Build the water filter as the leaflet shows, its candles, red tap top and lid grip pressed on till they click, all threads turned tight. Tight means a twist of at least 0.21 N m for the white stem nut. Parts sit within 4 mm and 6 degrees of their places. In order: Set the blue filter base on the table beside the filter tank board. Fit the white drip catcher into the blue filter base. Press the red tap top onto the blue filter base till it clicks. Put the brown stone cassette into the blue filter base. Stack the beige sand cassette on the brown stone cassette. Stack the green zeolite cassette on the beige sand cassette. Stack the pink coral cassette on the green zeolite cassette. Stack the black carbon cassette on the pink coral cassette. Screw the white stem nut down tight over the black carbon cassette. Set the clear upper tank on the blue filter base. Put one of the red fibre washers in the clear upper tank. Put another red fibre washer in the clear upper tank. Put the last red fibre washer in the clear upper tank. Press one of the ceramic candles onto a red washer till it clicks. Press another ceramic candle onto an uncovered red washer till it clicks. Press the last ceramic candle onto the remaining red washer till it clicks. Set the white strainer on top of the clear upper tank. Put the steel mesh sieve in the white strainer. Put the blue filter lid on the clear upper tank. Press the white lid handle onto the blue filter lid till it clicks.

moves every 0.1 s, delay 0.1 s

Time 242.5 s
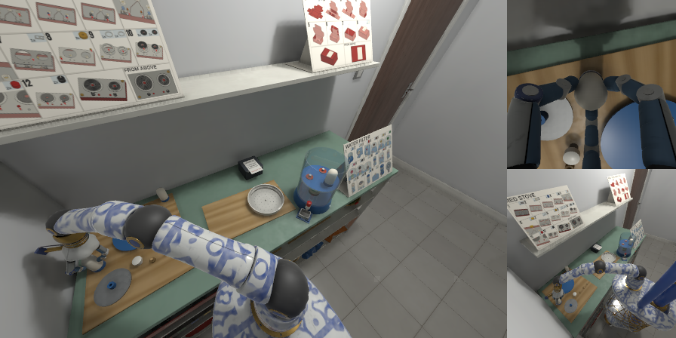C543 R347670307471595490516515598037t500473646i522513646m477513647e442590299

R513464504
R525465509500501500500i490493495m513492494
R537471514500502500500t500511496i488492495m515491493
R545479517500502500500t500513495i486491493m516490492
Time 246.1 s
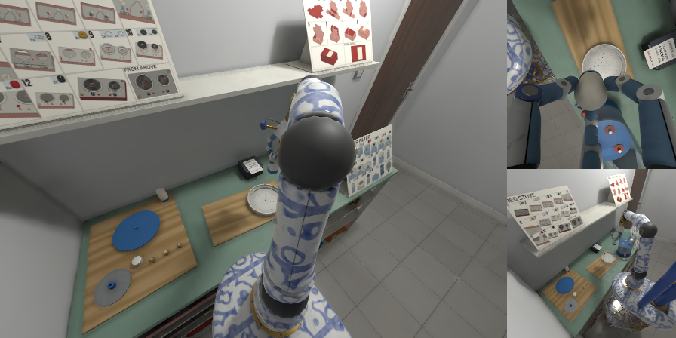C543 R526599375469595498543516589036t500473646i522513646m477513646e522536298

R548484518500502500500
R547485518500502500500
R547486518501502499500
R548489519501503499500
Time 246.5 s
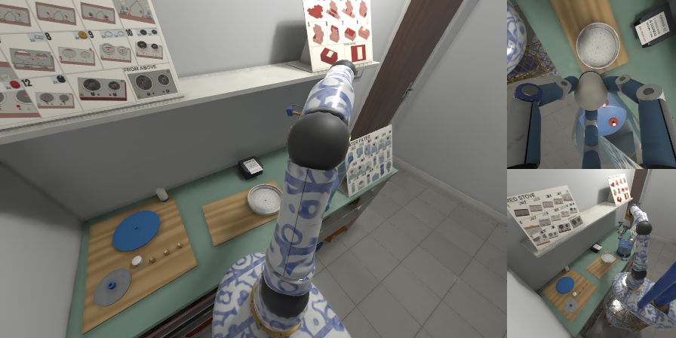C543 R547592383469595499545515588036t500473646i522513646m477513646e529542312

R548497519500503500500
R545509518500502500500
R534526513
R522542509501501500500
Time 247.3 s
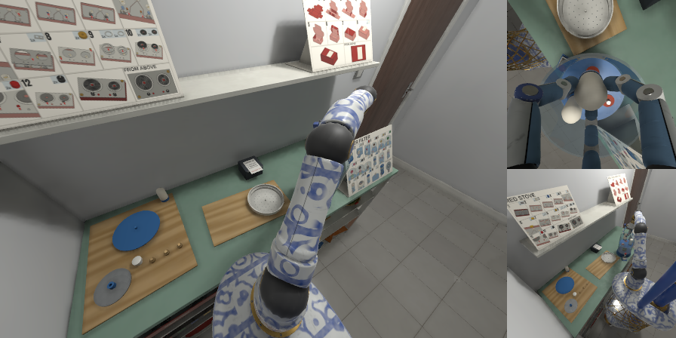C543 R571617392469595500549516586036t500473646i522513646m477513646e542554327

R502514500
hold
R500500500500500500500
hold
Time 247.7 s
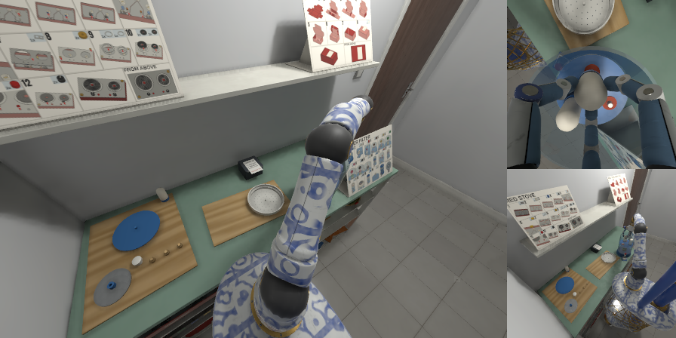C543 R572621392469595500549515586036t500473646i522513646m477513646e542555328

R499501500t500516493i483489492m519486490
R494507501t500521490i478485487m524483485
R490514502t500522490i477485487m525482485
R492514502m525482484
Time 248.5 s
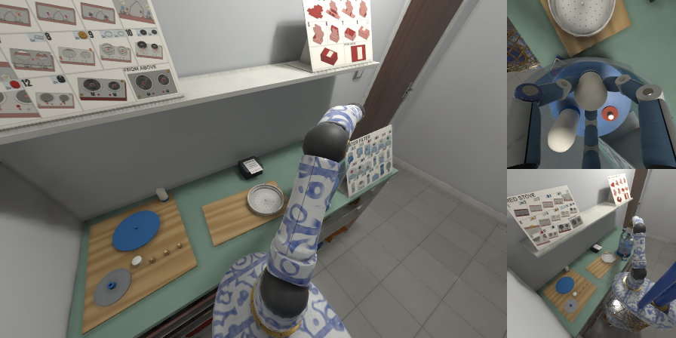C543 R569629393469595500549516586035t500474646i521512646m477512646e541555328

R500507500
R500506500
hold
hold
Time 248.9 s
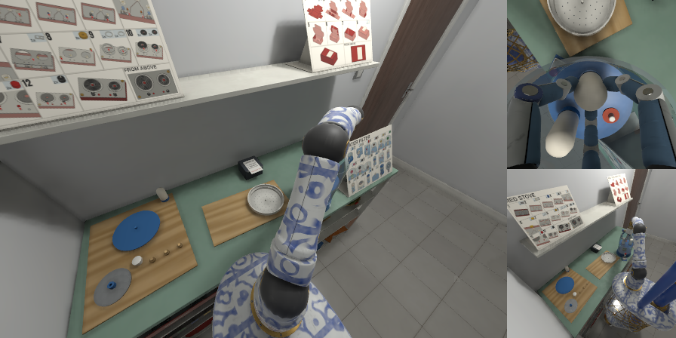C543 R569630393469595500549515586035t500474646i522512646m477512646e541555329

R500505500
R500508500
R500510500
R500511501i477486487m524484486
R499512501t500522490i475487485m526486485
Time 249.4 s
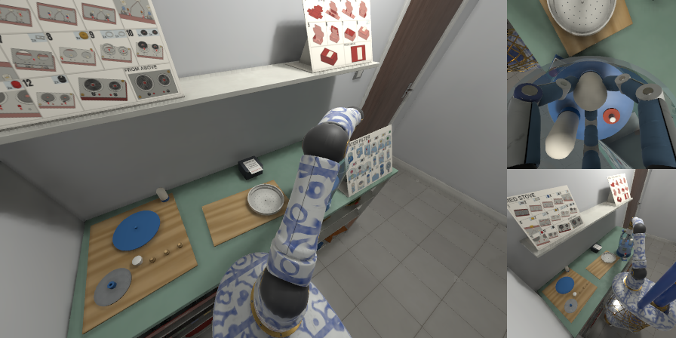C543 R569631393469595501549515586035t500473646i522511645m478512645e541555329

R500511500
R500511501
hold
hold
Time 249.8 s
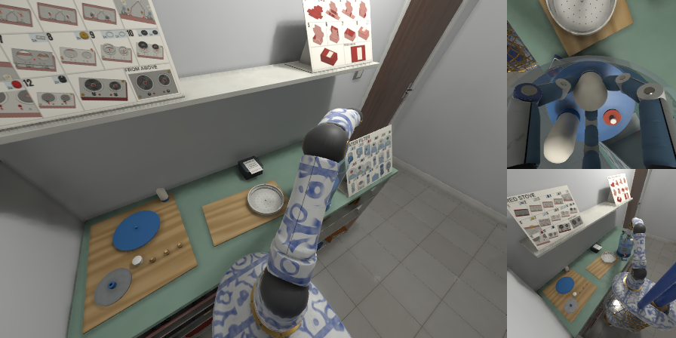C543 R569632394469595501549515586035t500473646i523511644m479512644e541556329

R499505501t500517493i480490491m519489491
R499501501t500506498i493497498m507496498
R499501500t500499500i500500501m500500501
R500501500t500499500i501500500m499500500
Rt500499500i501500500m499500500
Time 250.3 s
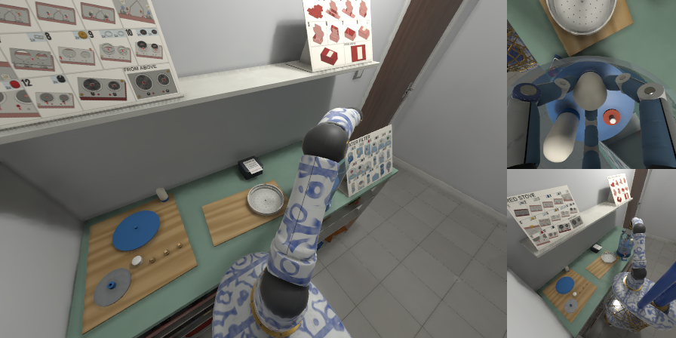C543 R569632393469595500549515586037t500471646i524511645m478512645e541555329

Ri500500499
R499499500t500499499i501501499m499501499
R499487500
R500474500t500499500i501501500
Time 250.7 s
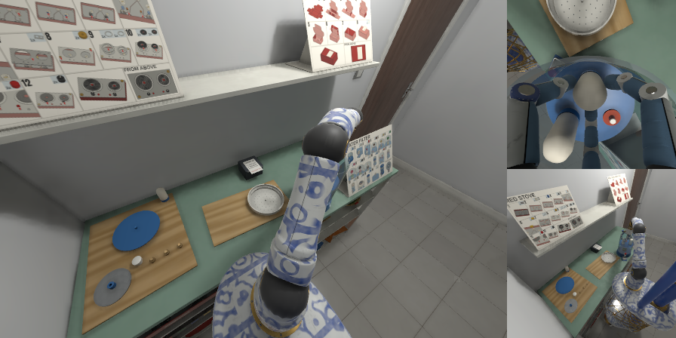C543 R569631393469595500549516586041t500469646i525512645m476513645e540555328

R503464499
R501460499i501501501m498501501
R483465500500501500500i502502501m497502501
R461475500500502500500t500499501i502503502m496502502
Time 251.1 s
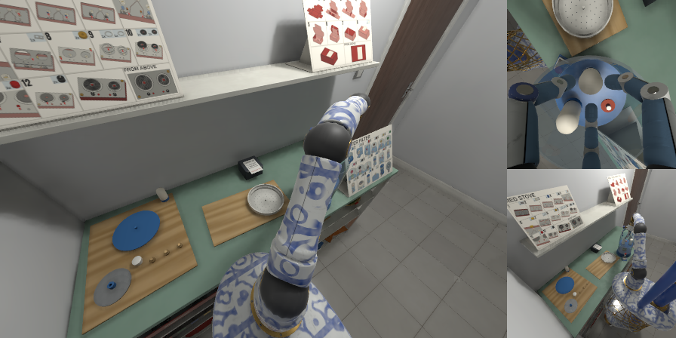C543 R569617393470595501549515586043t500469646i526513645m476514644e541554327

R449485499500503500500i502503501
R448494499500503500500m498501501
R448503499500503501500t500499500i501501500
R448509499500502501500m499501500
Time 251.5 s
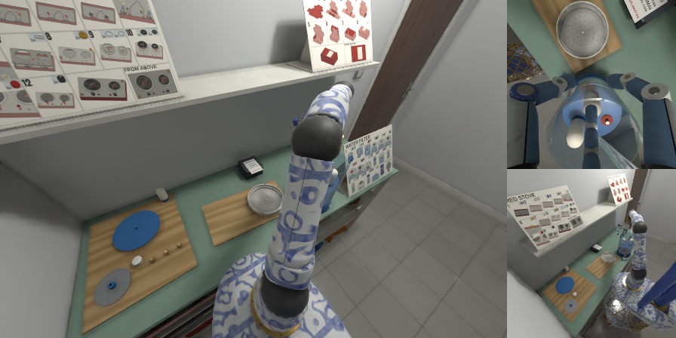C543 R550610393470595502553515584048t500468647i528516646m472516646e530546320

R447512499500502500500
R448513499500502500500
R448514499500503501500
R449514499500503501500
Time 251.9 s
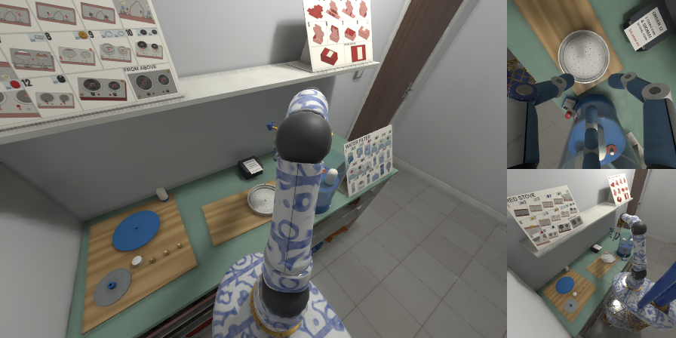C543 R526615393470595503556515582050t500467647i528516646m471516646e522542313

R448514499500502500500
R449514499500502500500
R448515499500503501500
R449514499500503501500
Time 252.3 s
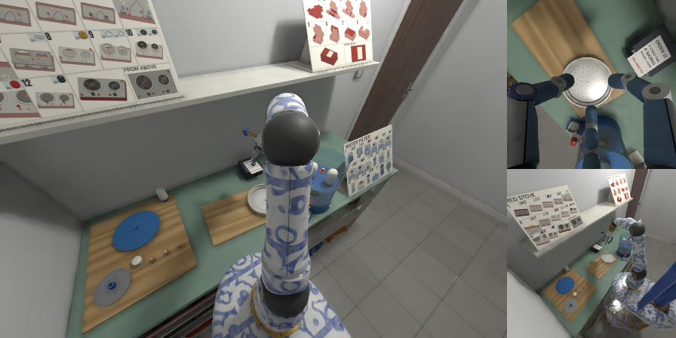C543 R500622392470595504559515579050t500467647i528516646m471516646e514541311

R449514499501502500500
R449514499501502500500
R448514499501503501500
R448514499500503501500
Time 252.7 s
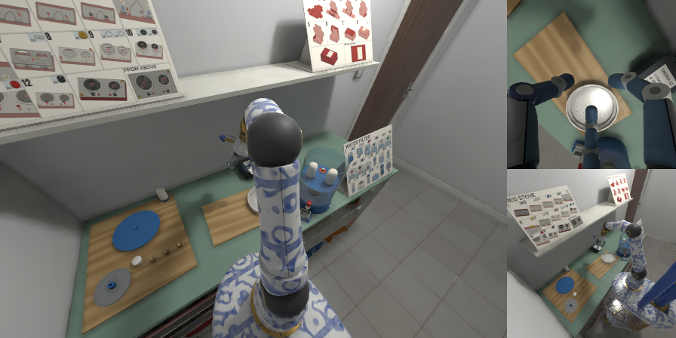C543 R477629392470595505562515577050t500467647i528516646m471516646e506542313

R449514499500503500500
R449514500501502500500
R449514500501502501500
R449514499501503501500
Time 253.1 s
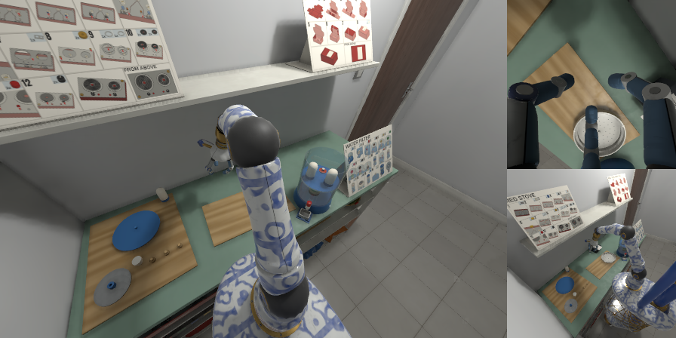C543 R457635391471596506565515574050t500467647i528516646m471516646e499545315

R449514499501503501500
R449514500501503501500
R449514500
R448514500500502501500
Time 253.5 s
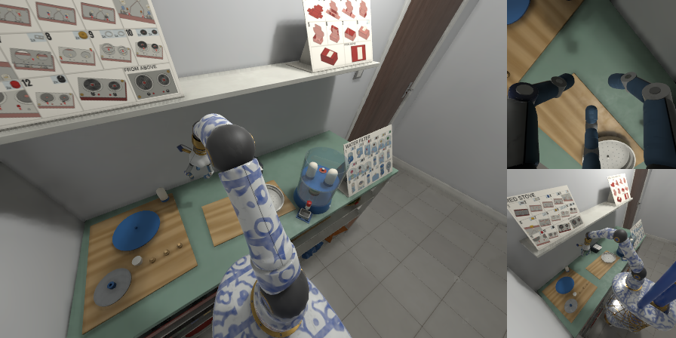C543 R434641391471595508568515571050t500467647i528516646m471516646e488551319

R448514499500503501500
R449514499501503500500
R449514500501503500500
R448514500501503501500
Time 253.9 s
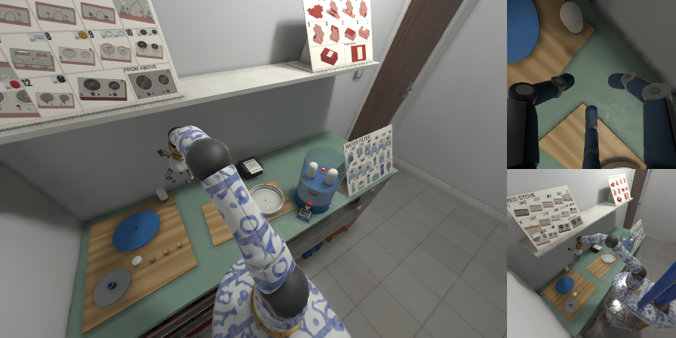C543 R411648390472596508571515569050t500467647i528516646m471516646e475562323

R449514500501502501500
R451514501501502501500
R460512501501502501500
R472508500
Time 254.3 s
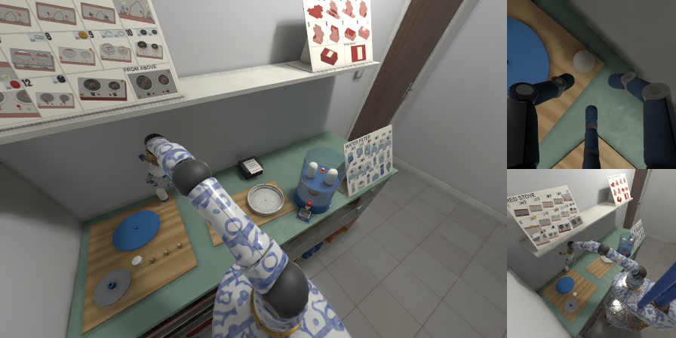C543 R388654390472596510574515566050t500467647i528516646m471516646e461581326

R486503501
R496501501500501501500
hold
hold
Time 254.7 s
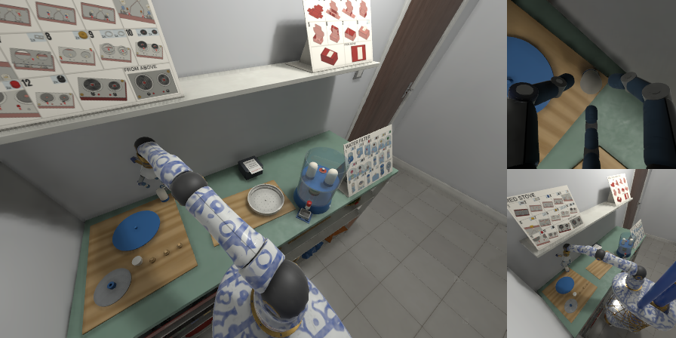C543 R380656390472595510575515564050t500467647i528516646m471516646e457591327

R501512500
R502525499
R501530499
R501529500
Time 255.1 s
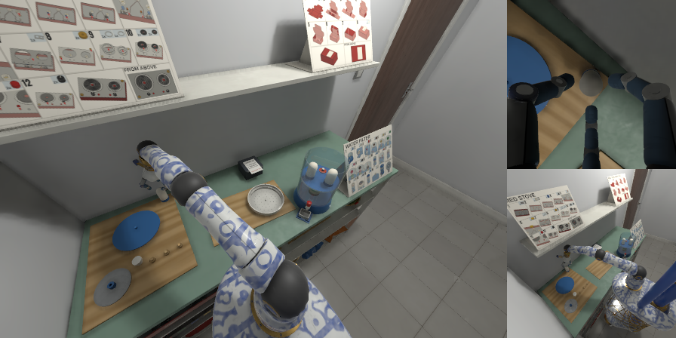C543 R381662390472595510575515564050t500467647i528516646m471516646e457591327

R501524500
R501517500
R500508500
hold
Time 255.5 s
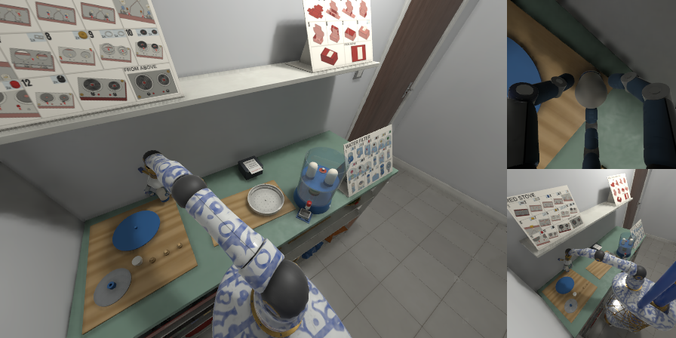C543 R381673390472595510575515564050t500467647i528516646m471516646e456595328

hold
Rt500503500i498499500m502499500
Rt500508500i493496500m507496500
Rt500512500i490494500m510494500
Rt500512500i490494500m510494500
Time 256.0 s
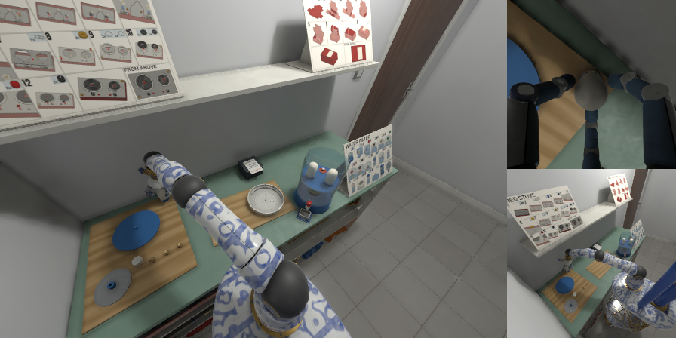C543 R381673390471595511575515564042t500472647i525514646m475515646e456595328

Rt500502499i498499499m502499499
Rt500507496i491495495m509495495
Rt500512493i485491491m515491491
Rt500515493i483490491m517490491
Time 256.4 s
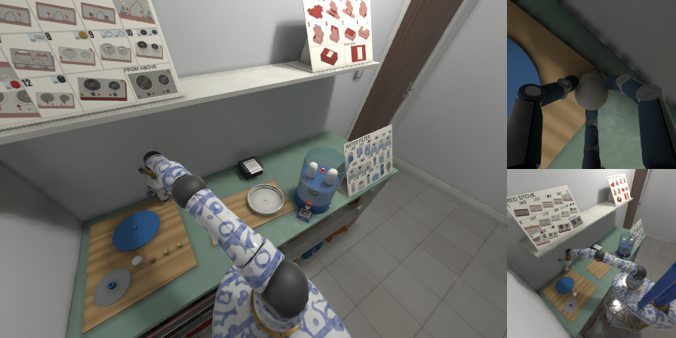C543 R381673390472595510575515564037t500474647i523513646m476514646e456595328

Rt500514494m517490492
hold
hold
R502486500
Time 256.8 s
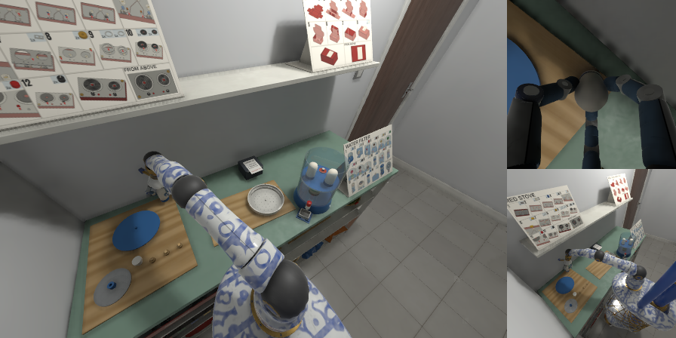C543 R381673390472595511575515564036t500474646i522513646m477513646e456595328

R508473500500501500500
R524471501499506500500
R539476502498510499500
R548479502498511498500
